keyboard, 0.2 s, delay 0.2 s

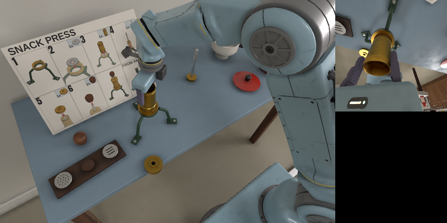R -26 511 463, 0 100 0, 40 0 91, 61. Camera 678, 4 81 59, 100 -5 0

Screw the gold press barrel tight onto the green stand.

> a8 w4 q18
